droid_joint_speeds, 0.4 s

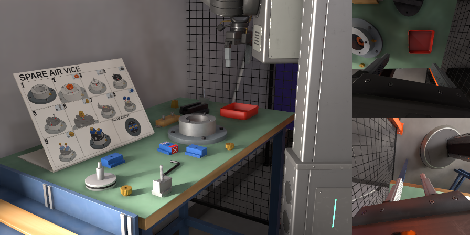R joints 93 15 -113 122 -69 -9 113, 391 -122 110, 0 0 -100, -99 15 0, 47. L joints 112 25 -113 124 -68 10 -131, 434 174 230, 0 0 -100, 68 -73 0, 110. Torso joints 835. Base. Camera -1049 380 427, 96 3 -27, 2 -100 -2

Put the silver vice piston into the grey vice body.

[0.00, 0.00, 0.00, 0.03, 0.00, -0.01, 0.03, 0.57, 0.01, 0.00, 0.01, 0.04, 0.00, 0.00, 0.04, 0.00, 0.000, 0.008, 0.001, 0.300]
